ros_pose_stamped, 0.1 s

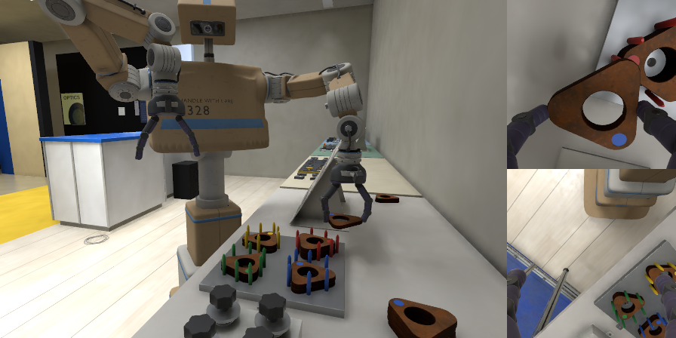R 276 -186 268, 0 0 -100, 0 100 0, 126, tips 0 -74 146, 0 74 147. L 480 235 96, -1 0 -100, -37 -93 1, 85, tips 0 52 146, 0 -49 147. Base. Camera 1055 -284 352, -90 39 -17, 40 92 0
right_pose: {position: {x: 0.2760, y: -0.1863, z: 0.2677}, orientation: {x: 0.000, y: -1.000, z: 0.000, w: 0.001}}
right_gripper: {position: 0.1261}
right_thumb: {thumb_x: 0.0000, thumb_y: -0.0744, thumb_z: 0.1461}
right_index: {index_x: 0.0000, index_y: 0.0737, index_z: 0.1467}
left_pose: {position: {x: 0.4798, y: 0.2351, z: 0.0955}, orientation: {x: 0.982, y: -0.187, z: -0.002, w: 0.003}}
left_gripper: {position: 0.0845}
left_thumb: {thumb_x: 0.0000, thumb_y: 0.0519, thumb_z: 0.1463}
left_index: {index_x: 0.0000, index_y: -0.0492, index_z: 0.1467}
base: {forward: 0.0000, left: 0.0000, turn_left: 0.000}

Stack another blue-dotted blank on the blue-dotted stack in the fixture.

right_pose: {position: {x: 0.2747, y: -0.1843, z: 0.2684}, orientation: {x: 0.000, y: -1.000, z: 0.001, w: 0.001}}
right_index: {index_x: 0.0000, index_y: 0.0736, index_z: 0.1468}
left_pose: {position: {x: 0.4788, y: 0.2369, z: 0.0970}, orientation: {x: 0.983, y: -0.186, z: -0.002, w: 0.003}}
left_gripper: {position: 0.0697}
left_thumb: {thumb_x: 0.0000, thumb_y: 0.0313, thumb_z: 0.1452}
left_index: {index_x: 0.0000, index_y: -0.0200, index_z: 0.1436}
base: {forward: 0.0030, left: -0.0030, turn_left: -0.007}
